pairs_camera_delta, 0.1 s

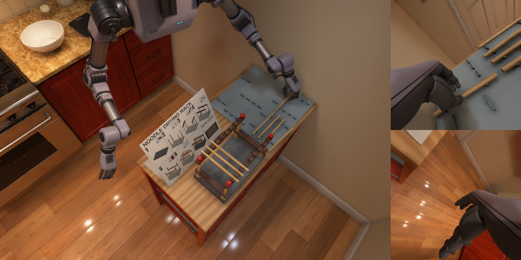R -448 175 1240, -60 29 74, 36 93 -7, 96, tips 15 -12 123, 26 105 124, 5 106 125, -16 106 122, -40 102 103. L 541 -196 1450, 0 51 86, -72 -60 35, 17, tips 15 -31 124, 22 -63 125, 5 -63 126, -11 -40 66, -27 -38 59. Base. Camera 1204, 0 -51 -86

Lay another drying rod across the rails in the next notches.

R: position x=+0 y=+0 z=+0 | L: position x=+0 y=+5 z=+13 rotation rx=+0.5 ry=-0.2 rz=-0.5 grip=-1 thumb thumb_x=+0 thumb_y=+0 thumb_z=+0 index index_x=+0 index_y=+0 index_z=+0 middle middle_x=+0 middle_y=+0 middle_z=+0 ring ring_x=+0 ring_y=+0 ring_z=+0 little little_x=+0 little_y=-1 little_z=-1 | base forward=+0 left=+0 turn_left=+0.0
